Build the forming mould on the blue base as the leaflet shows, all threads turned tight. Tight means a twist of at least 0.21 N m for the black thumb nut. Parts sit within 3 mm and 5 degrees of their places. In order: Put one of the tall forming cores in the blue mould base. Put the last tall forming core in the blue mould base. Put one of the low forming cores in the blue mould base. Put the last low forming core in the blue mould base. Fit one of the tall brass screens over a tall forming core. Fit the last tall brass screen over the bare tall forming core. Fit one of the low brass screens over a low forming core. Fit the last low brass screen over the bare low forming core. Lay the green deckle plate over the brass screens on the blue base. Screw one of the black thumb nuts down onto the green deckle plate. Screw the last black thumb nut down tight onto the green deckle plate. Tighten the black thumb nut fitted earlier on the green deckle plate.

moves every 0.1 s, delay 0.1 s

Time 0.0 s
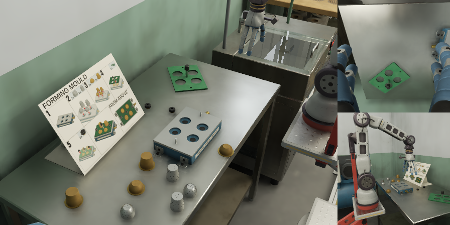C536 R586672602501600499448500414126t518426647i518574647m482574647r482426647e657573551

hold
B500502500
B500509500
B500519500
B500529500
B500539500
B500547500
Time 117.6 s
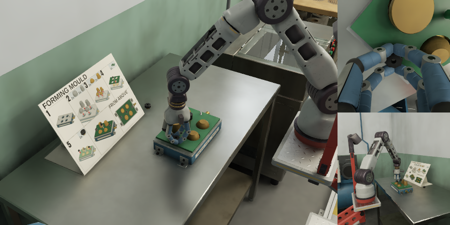C536 R508725514500600500595500531000t519494645i518506645m482506645r482495644e576596520

Ri502477488m501475485
Rt498517490i502477487m502475485r500524485
Ri502478487m502475485
R500498500i502478487m502475485
Ri502478488m502475485
Ri502478488m502475485r500525485
Ri502478488m502475485
Rt498517491i502478488m502475486
Ri502478488m502475486
Rt499513493i502483491m501480489r500519489
Rt500505498i501494498m501493497r500507497
Rt500499500i500501500m500500499r500499500
Rm500501500
Rt500499499
Ri500500499m500500499r500500499
Rt499497499i500502499m500503499r500498499
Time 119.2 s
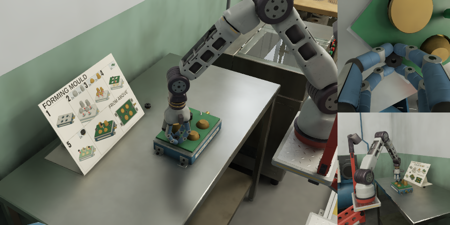C536 R508725514500600500595500531000t519492646i518508645m482508646r482493645e576596520

Rt499492500i500508500m500508500r500492500
Rt499490501i500511501m500510501r500489501
Rt500491501i500511501m500511501r500488501
R500498500t500497501i500508501m500504501r500491502
R500491500t500496501i500505501m500504501
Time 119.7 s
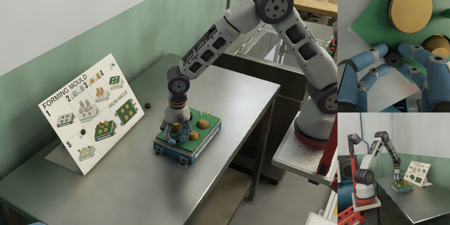C536 R508725514500600500595500531021t518482646i518518646m482518646r482482646e576596520

R500482502500499500500t500495501i500505501m500505501r500495501
R499470508500495500500m500505500
R496464516500488500500
R491469531500472500500i500501500
R488480545501456500500
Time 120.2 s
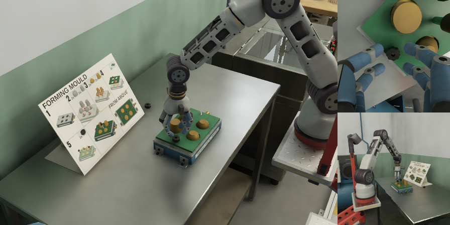C536 R507714517500600500592500538031t519477647i518523647m482523647r482476647e581592522

R486492554501446500500
R486500556501444500500
R485506557501444499500
R485507556501444500500
R485508555501444500500
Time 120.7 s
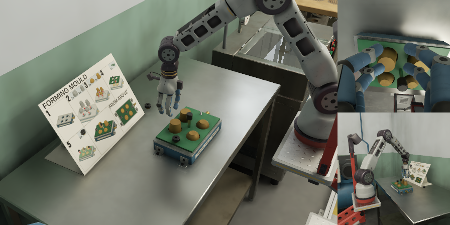C536 R499710545500600500522500598031t519476647i518524647m482524647r482476647e577596536

R484509555501444500500
R482511554501444500500
R480514553501444500500
R476518549501444500500
R473522545501447500500
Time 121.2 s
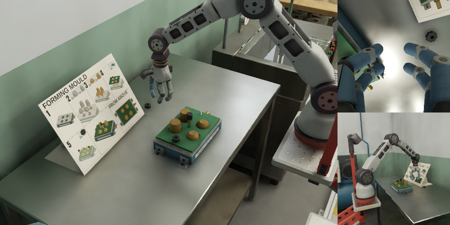C536 R490715569500600500439500580031t519476647i518524647m482524647r482476647e569605547

R473525538500462500500
R476526531500480500500
R483523520501493500500
R490519511
R496510504
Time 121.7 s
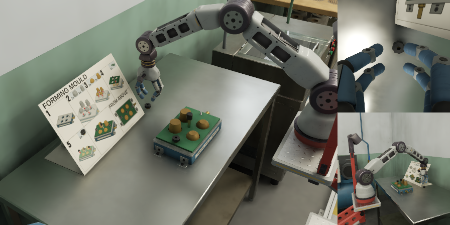C536 R478728587501600500407501535031t519476647i518524647m482524647r482476647e557624558

R499505501500500501500
hold
hold
hold
hold
hold
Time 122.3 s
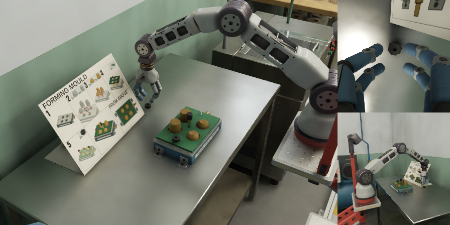C536 R477730588500600500406500535031t519476647i518524647m482524647r482476647e557624558

R500501500
hold
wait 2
R499506499500498500500
R499513499500495500500t500502500i500498500m500498500r500502500
R498520499500494500500t500503499i500496499m500497499r500504499
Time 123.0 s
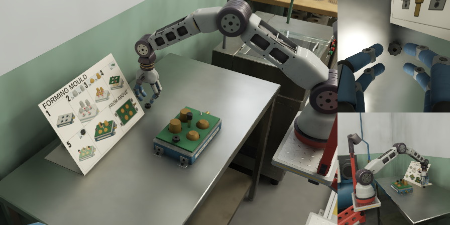C536 R477731588500600500406500534031t519476647i518524647m482524647r482476647e556626558

R499520500500495500500t500507498i500491498m500492498r500509498
R499518500t500503500i500497500m500498500r500502500
R500513500500499500500t500500501i500501500
R500508500t500502499i500496499m500496499r500504499
Rt500501500i500499500m500500501r500500501
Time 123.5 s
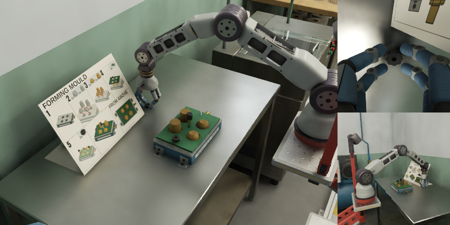C536 R477739588500600500404500528022t518481646i518519646m482520646r482481646e554630559

Ri500499500m500499500r500501500
Rt500504499i500496499m500495499r500505499
Rt500500501i500501500m500500501r500501500
Rt500503501i500497501m500497501r500504501
Rt500503501i500498501m500497501r500503501
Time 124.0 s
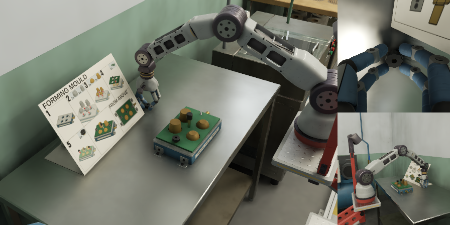C536 R477740588500600500404500528016t518484646i518516645m482517646r482484646e554630559

Rt500505500i500497501m500495500r500504500
Rt500506500i500495500m500494500r500506500
Rt500505500i500495500m500495500r500505500
Rt500505500i500495500m500495500r500505500
Rt500506500i500495500m500494500r500506500
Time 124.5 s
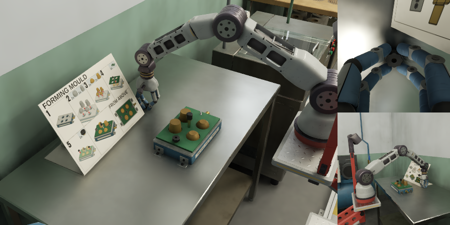C536 R477740588500600500404500528005t519490647i518511647m482511647r482490647e554630559

Ri500495500m500494500r500506500
Ri500494499m500494499
Rt500506498i500493497m500492497r500507497
Rt500510496i500487495m500486494r500513494
Rt500512494i500483492m500482491r500517491
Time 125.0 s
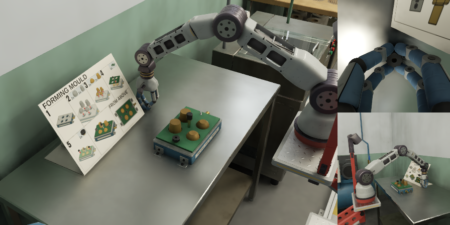C536 R477740588500600500404500528000t519494648i518509647m482508648r482493648e554630559

hold
Rt499508496i500487494m500486494r500514494
Rt499509495i500484492m500484492r500517492
hold
Ri500485493m500485493r500516492
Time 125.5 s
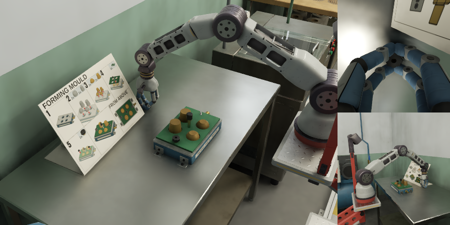C536 R477740588500600500404500528000t520497646i518506646m482505647r482495647e554630559

hold
R500495500t499509495i500484492m500484491r500517491
R501487500
R505478498500496500500
R512471495500489500500
